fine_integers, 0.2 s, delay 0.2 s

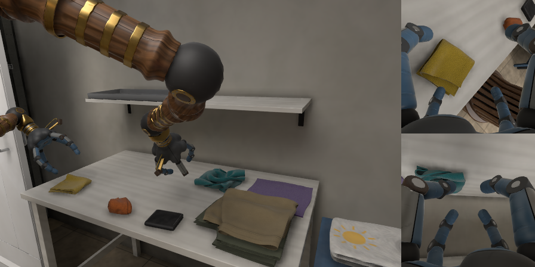R 708 -268 149, 65 10 -75, 42 78 47, 66, tips 0 -43 179, 43 0 179, 0 43 179, -43 0 179. L 567 265 143, 22 -67 -71, 12 -70 70, 160, tips 0 92 179, 89 0 179, 0 -88 179, -88 0 179. Base. Camera -153 -836 545, 85 46 -25, 47 -88 -3
70797,-26753,14931,7675,23492,4222,6564,0,-4250,17891,4272,-4,17878,27,4274,17898,-4278,25,17894,56748,26465,14318,23583,2545,2106,16045,0,9218,17925,8870,2,17920,-11,-8787,17904,-8760,-36,17885,0,0,0

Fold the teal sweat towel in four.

72292,-27196,13899,8062,23495,3948,6615,0,-4323,17887,4307,-4,17874,27,4303,17894,-4304,25,17890,56227,25019,16801,22849,1541,2888,13186,0,7968,17926,7115,2,17916,-11,-6936,17901,-6842,-36,17882,-17,12,1
